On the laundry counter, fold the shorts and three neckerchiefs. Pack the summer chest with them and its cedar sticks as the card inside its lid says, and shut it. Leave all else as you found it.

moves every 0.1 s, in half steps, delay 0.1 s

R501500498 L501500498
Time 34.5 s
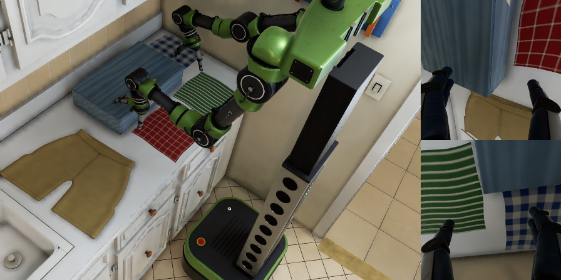C550 R533857666500600500419500559126t500425646i512574647m488574647e583770627 L472856568461588528571548448126t500575645i512426647m488426647e551803511

L513496501502500501500
L530490502505500507500
L556482506509500511500
L579472510512500516500
L592470517513500519500
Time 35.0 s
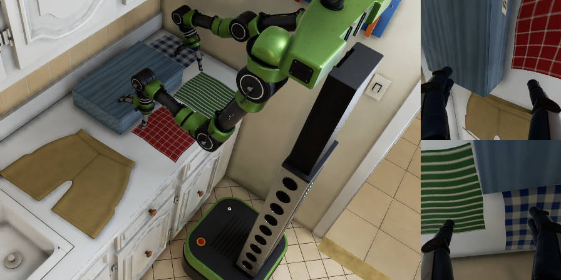C550 R533857666500600500419500559126t500425646i512574647m488574647e582770627 L480853570457584532568554450126t500575645i512426647m488426647e559806507

L596474521514500520500t500499500i500501500m500501500
L595482528514500520500t500497501i500502501m500502501
L594490532517500520500t500491503i500507502m500507502
L592496538517500520500t500495500i500505500m500505500
L592500541517502520500t500496499i500504499m500504499
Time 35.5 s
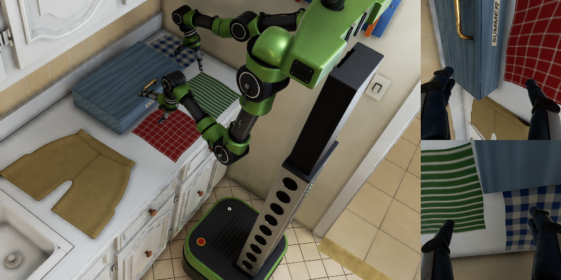C550 R533857666500600500419500559126t500425646i512574647m488574647e582769627 L500849576444573540559569457120t500569647i512431648m488431648e575809495

L590502547515502519500i500502499m500502499
L590504552515502519500t500498499i500503499m500503499
L580504549514500518500t500496500i500504500m500504500
L565504541511500515500t500495500i500504500m500504500
L543502527508500509500t500497500i500501500m500501500
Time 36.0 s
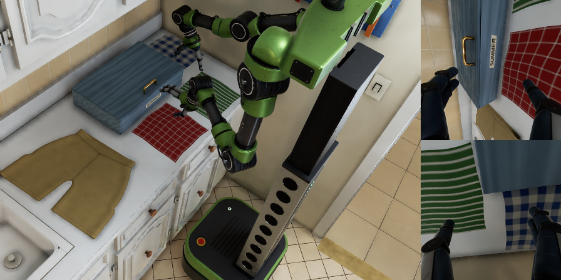C550 R533857666500600500419500559126t500425646i512574647m488574647e582769627 L518849587434559547548580465111t500564646i512436647m488436647e579809488

L522502514505502504500t500491501i500508501m500508501
Lt500499500i500502500m500502500
Lt500490501i500507501m500507501
Lt500503499i500499499m500499499
hold
Li500497499m500497499
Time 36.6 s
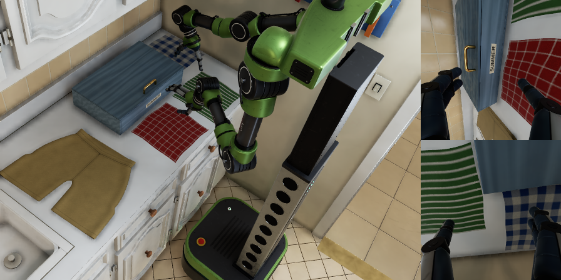C550 R533857666500600500419500559126t500425646i512574647m488574647e582769627 L520849589434557548546582466099t500558646i512442647m488442647e579809488

hold
hold
hold
R500498503503506503500t500501500i500499500m500499500 L499496502t500499500i500501500m500501500
R498496509505516504500t500502500 L493492505497498497500t500493501i500505501m500505501
R495492514508526507500t500506502i500495501m500495501 L485484511497498495500t500496500i500504500m500504500
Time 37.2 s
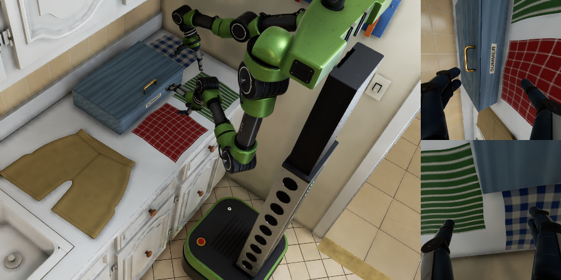C550 R533856667499600501421499562126t500426646i512573647m488573647e583771627 L520848590434558548547582466103t500560646i512441647m488441647e579809488

R492490522509534508500t500503500i500497500m500497500 L480480514494498492500t500495500i500505500m500505500
R493488523508540509500t500506502i500496501m500496501 L476478516492498491500t500496500i500504500m500504500
R494486522506542508500t500514503i500490503m500490503 L474478517491498489500t500492500i500508500m500508500
R497484519506542508500t500501500i500500499m500500499 L473478519491500489500t500496500i500503500m500503500
R498484517506542508500t500507501i500494501m500494501 L473480519492500491500t500487500i500510500m500510500
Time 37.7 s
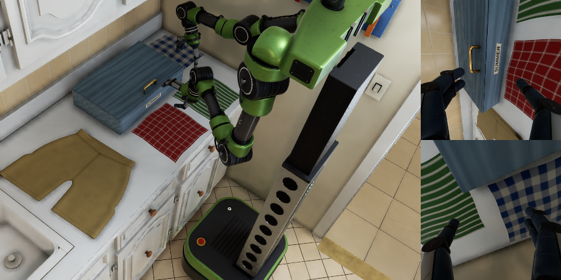C550 R531853672495600508443491581109t500438649i512564649m488564649e587774628 L514843593438565544553576462085t500551646i512449647m488449647e575808498

R501484514505544507500t500494497i500503498m500503498 L474480517492500491500t500495500i500505500m500505500
R502482513502544507500t500500499i500499500m500499500 L474480517494498492500t500493500i500512500m500512500
R505482507500542506500t500511501i500491501m500491501 L474480520497498492500t500496500i500505500m500505500
R507484504499542507500t500501499i500498499m500498499 L476480521t500496500i500505500m500505500
R511482499498542506500t500500498 L474480520500500494500t500495500i500505500m500505500
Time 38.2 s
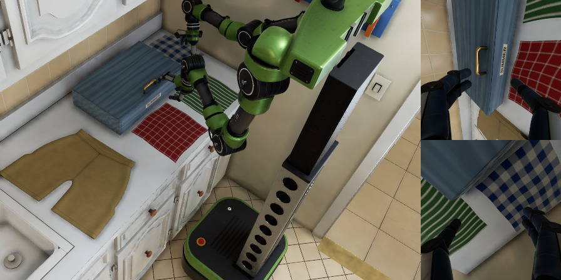C550 R531849675493599512473487595100t500442648i512560648m488560648e593780627 L508839598442571541558571460067t500542646i512458647m488458647e569807507

R514482496496544505500t500497497i500501498m500501498 L473482522497500495500t500495500
R516480490495544503500t500501499i500498499m500498499 L473488522497500492500t500495500i500505500m500505500
R518482486493542502500t500504500i500496500m500496500 L470492522495498490500t500495500i500505500m500505500
R521482482490542502500t500505500i500495500m500495500 L472498520494498489500t500498500i500501500m500501500
R525482477490542502500t500504501i500497501m500497501 L470500519492498491500t500491498i500507499m500507499
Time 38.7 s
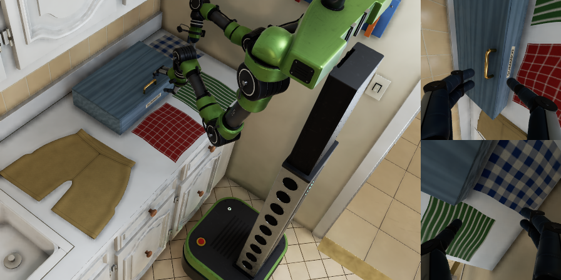C550 R535845673495599510506491599100t500441646i512558647m488558647e600786624 L502836603446575538562566458054t500536646i512465647m488465647e563804516

R529482470490542499500t500516501i500488501m500488501 L471506517492500491500t500496500i500504500m500504500
R533484462489542498500t500504500i500496500m500496500 L474510517492500491500t500494499i500505499m500505499
R537486455488542495500t500502499 L477514514491498489500t500485497i500512498m500512498
R540488448488542495500t500501499i500498499m500498499 L478516513491498489500t500497500i500502500m500502500
R543490442488542495500i500497499m500497499 L481514510492498491500t500493498i500506499m500506499
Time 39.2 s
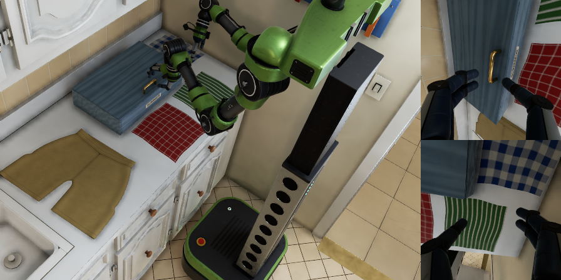C550 R542841665499600503537498593086t500449646i512552647m488552647e608794617 L496839607452582532568558454031t500523644i512475645m488475645e557800525

R540492439488542495500t500505500i500496500m500496500 L485512508495500493500t500506502i500497501m500497501
R532494443491542498500i500495500m500495500 Li500498501m500498501
R519496448493542502500t500508500i500494500m500494500
R508496454496542507500t500502500i500497500m500497500
R499496459495540512500t500506500i500495500m500495500 Lt500501500
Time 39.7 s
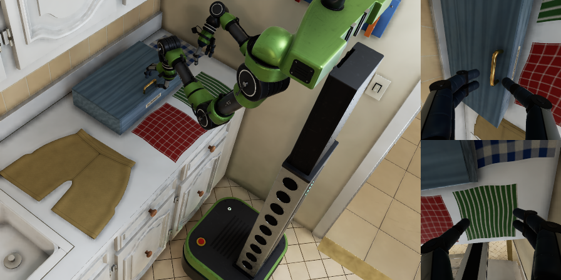C550 R548840653498600497565503576071t500457646i512545647m488545647e618802607 L494840608455584531569555453039t500528646i512472647m488472647e554798528

R493494465495540514500t500499500i500499500m500499500
R489492470495540517500t500499500
R487490473497540519500t500498500i500499500m500499500
R484488473496538520500t500500499
R481484476496538523500t500501500
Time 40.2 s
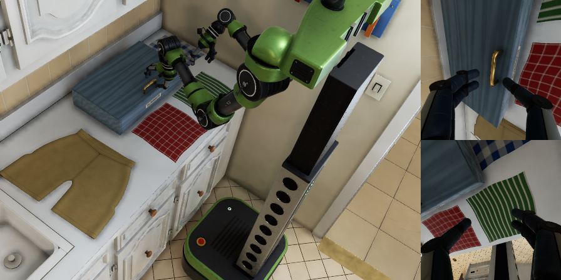C550 R545838646485599496584515553069t500456646i512543647m488543647e626806598 L494840608455584531569555453040t500529645i512472647m488472647e554798528

R480482480496536523500
R480478483495536524500i500499500m500499500
R482476484495534524500t500501500
R483474486495534527500t500505500i500497500m500497500
R484470488496534529500t500501500i500498500m500498500
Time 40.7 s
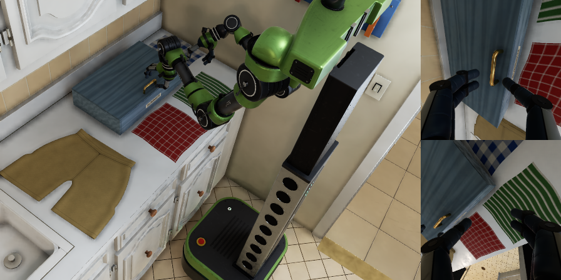C550 R540833643467594499590532528066t500458646i512542647m488542647e634808590 L494840608455584531569555453040t500529645i512472647m488472647e554798528

R485468490496534529500t500505500i500496500m500496500
R488464492496534529500t500501500i500499500m500499500
R491462492495532530500t500499500
R494460495495532530500t500499500i500499500m500499500
R495458496496530531500
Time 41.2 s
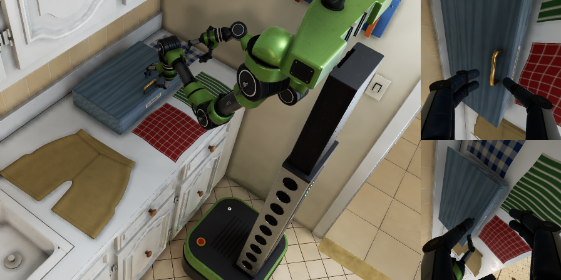C550 R536824642447585506585552504062t500460646i512539647m488539647e642809582 L494840608455584531569555453040t500529645i512472647m488472647e554798528

R500456497496530531500t500501500
R504454498498530533500
R508452499498530533500
R508458499498524527500
R508468499497518521500
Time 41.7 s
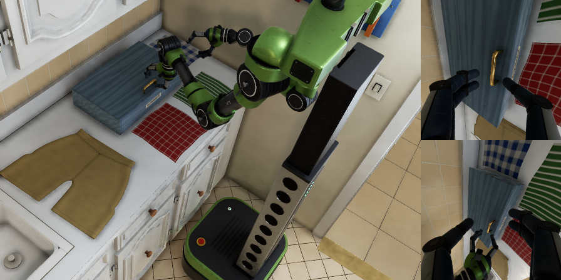C550 R536814642432571517569570485060t500461646i512539647m488539647e650808574 L494840608455584531569555453040t500529645i512472647m488472647e554798528

R506482500499510513500
hold
hold
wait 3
R503502497
R504502495
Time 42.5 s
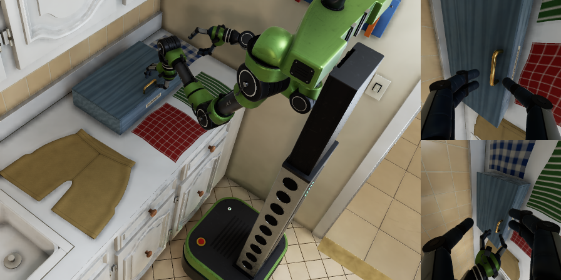C550 R537811642429567520565574482060t500461646i512539647m488539647e652808573 L494840608455584531569555453040t500529645i512472647m488472647e554798528

hold
hold
hold
L499506502i500501500m500501500
L496514505t500499500
L493522508500498500500t500496499i500503499m500503499
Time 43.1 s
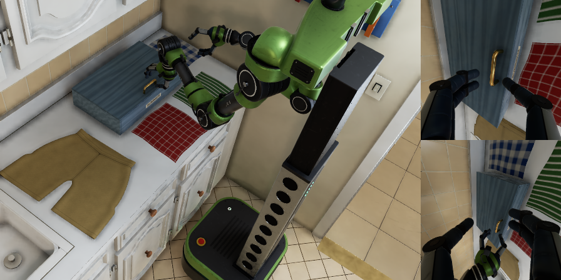C550 R537811642429567520565574482060t500461646i512539647m488539647e652808573 L494841608455584531569555453039t500529645i512472647m488472647e554798528

L491528511t500497500i500503500m500503500
L491534511
L489534512t500499500
L492528509t500497500i500502500m500502500
L495522506t500500501i500501500m500501500
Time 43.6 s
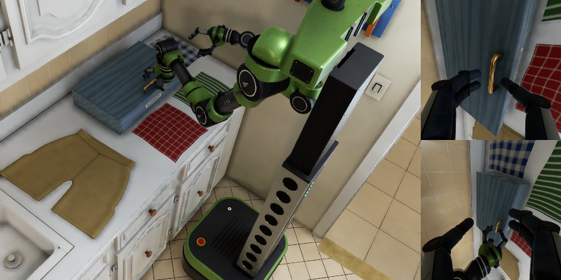C550 R537811642429567520565574482060t500461646i512539647m488539647e652808573 L492847611454584530570555454033t500526645i512475647m488475647e552796530

L497512503t500500501
Lt500501500
L500502500
Lt500494499i500504500m500504500
Li500505500m500505500
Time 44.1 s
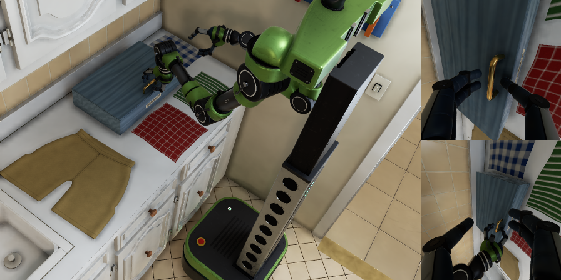C550 R537811642429567520565574482060t500461646i512539647m488539647e652808573 L491849611454584530570555454031t500525645i512477646m488477646e552796531

Lt500495500
Lt500496500i500505500m500505500
Lt500496500i500505500m500505500
Lt500495500i500505500m500505500
Lt500496500i500505500m500505500
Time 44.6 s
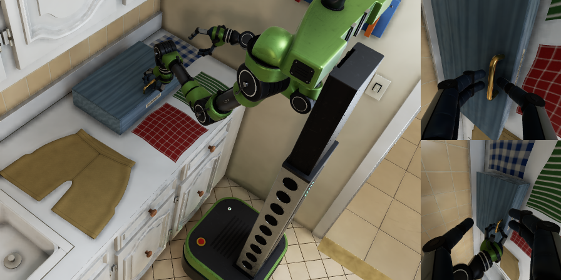C550 R537811642429567520565574482060t500461646i512539647m488539647e652808573 L491849611454584530570555454016t500517645i512484647m488484647e552796531

Lt500496500i500505500m500505500
Lt500496500i500505500m500505500
Lt500496500i500505500m500505500
Lt500501500i500505500m500505500
Lt500499500i500501500m500501500
Lt500495498i500503498m500503498
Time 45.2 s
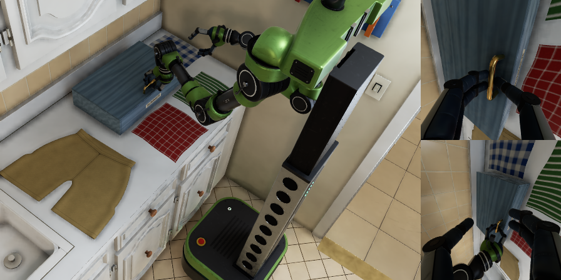C550 R537811642429567520565574482060t500461646i512539647m488539647e652808573 L491849611454584530570555454006t500513646i512490647m488490647e552796531

Lt500490496i500505497m500505497
Lt500488495i500508496m500508496
Lt500490496
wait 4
L504496498
hold
hold
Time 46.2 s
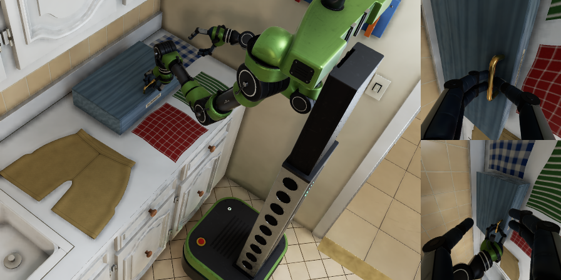C550 R537811642429567520565574482060t500461646i512539647m488539647e652808573 L491849611454584530570555454003t500511645i512491646m488491646e552796531

hold
L503496497
L503490497
L501486498
L501484498
L501484498
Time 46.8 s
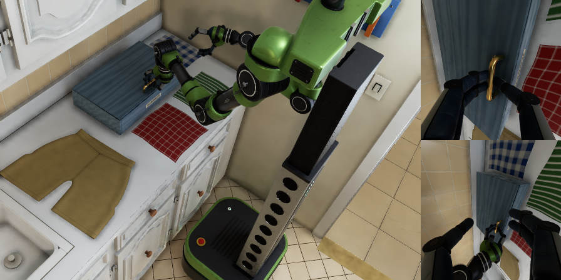C550 R537811642429567520565574482060t500461646i512539647m488539647e652808573 L491848612454584530570555454003t500511645i512491646m488490646e552796531

L501484498
L501486498
L501486498
L500486500
L500484500
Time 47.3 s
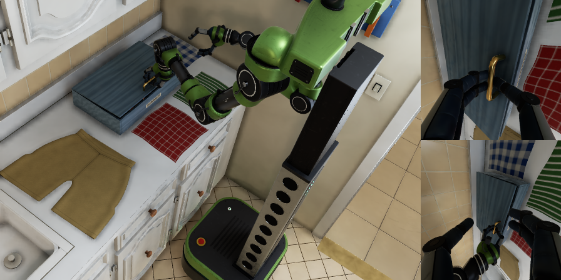C550 R537811642429567520565574482060t500461646i512539647m488539647e652808573 L490845612454584530570555454003t500511645i512490646m488490646e551795532

L500484500
L500484500
L500484500
L500484500
L500484500
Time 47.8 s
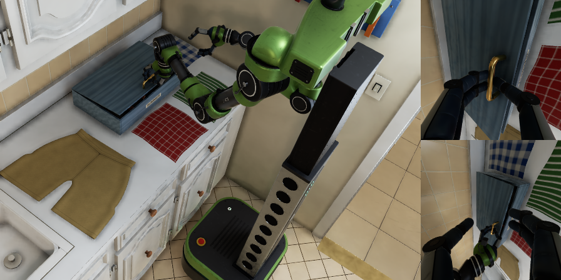C550 R537811642429567520565574482060t500461646i512539647m488539647e652808573 L490842612454584530570555454003t500511645i512491646m488490646e550795532

L500486500
L500486500502500501500
L500486500
L500484500
L499484502502500504500
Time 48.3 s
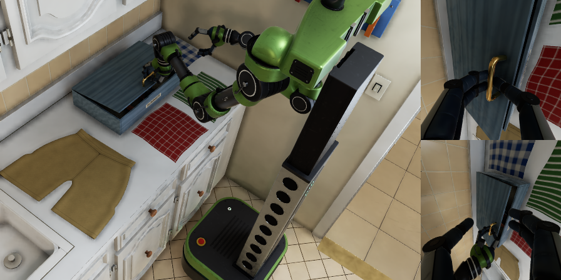C550 R537811642429567520565574482060t500461646i512539647m488539647e652808573 L489839613454583531570555454003t500510645i512490646m488490646e550794533

L499484502
L500484500
L500484500502500501500
L500486500502500501500
hold
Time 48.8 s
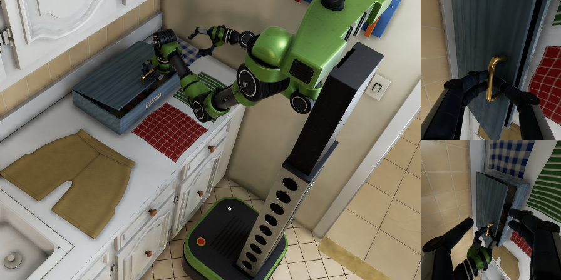C550 R537811642429567520565574482060t500461646i512539647m488539647e652808573 L488836614453582531569557454003t500510645i512490646m488490646e550794533

L503496497502500501500
L503498497
hold
hold
L500490500502500501500
L496482502502500504500
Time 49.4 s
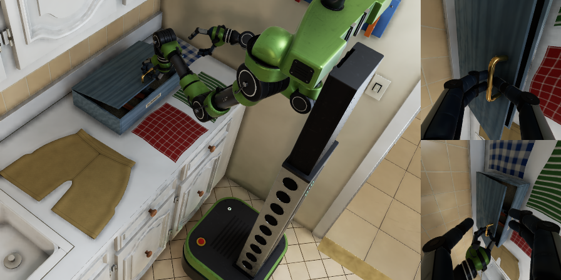C550 R537811642429567520565574482060t500461646i512539647m488539647e652808573 L488835614452582532568558455003t500510645i512491646m488490646e550794533

L493472505503500505500
L492468506503500505500
L488462508505500507500
L486458509505500507500
L482454511506500508500
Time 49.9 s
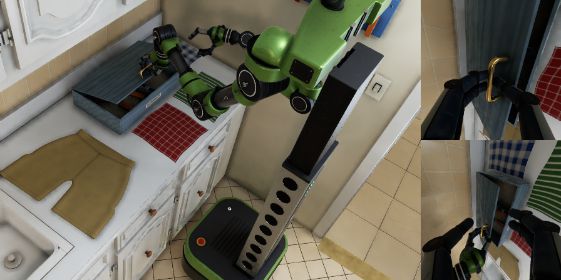C550 R537811642429567520565574482060t500461646i512539647m488539647e652808573 L485828616449579534566562456002t500510644i512491646m488491646e549793534

L481454513506500508500
L480456514506500508500
L480458514505500510500
L481462513505500510500
L482464511505500507500
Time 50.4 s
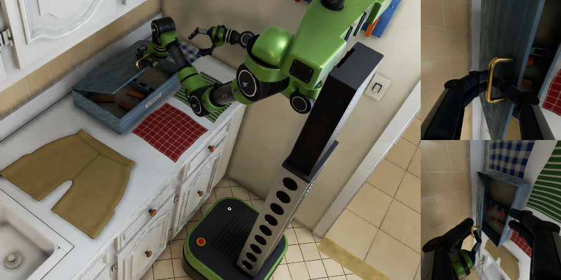C550 R537811642429567520565574482060t500461646i512539647m488539647e652808573 L479819619444574537562567459001t500510644i512492646m488492646e547791537

L485470511505500507500
L486476509
L492484506503500505500
Li500503499m500504499
Lm500503499
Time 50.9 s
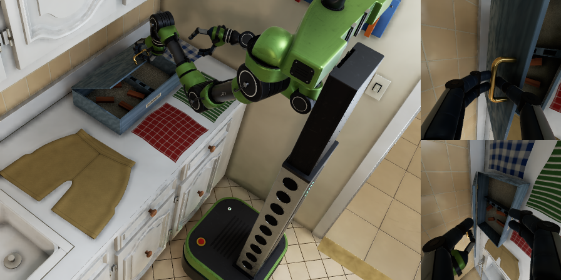C550 R537811642429567520565574482060t500461646i512539647m488539647e652808573 L477815621443573538560569460004t500514646i512494645m488493645e545788539

Lt500487494
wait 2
R489502498500502500500t500502500i500498500m500498500 Li500502499
R476502497t500508499i500494499m500494499
R456504496500504500500t500503500i500498500m500497500
R442506497t500513498i500490499m500490499
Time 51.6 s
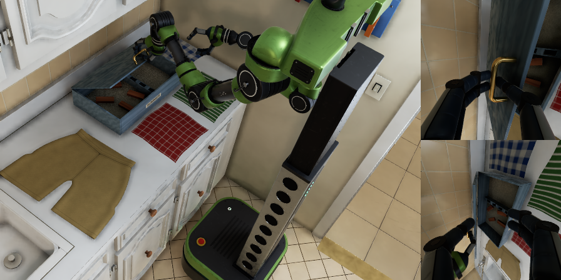C550 R533812642429567521564574481052t500466645i512535646m488535646e650808575 L477815621443573538560569460004t500514646i512493645m488493646e545788539

R435508499500504500500t500501500i500497500m500497500
R435510501500504500500t500506499i500495499m500495499 Lm500502499
R439514505500504497500t500514497i500489498m500489498 Lt500486494
R444516509498504499500t500502500i500499500m500499500
R447518515t500508498i500493499m500493499
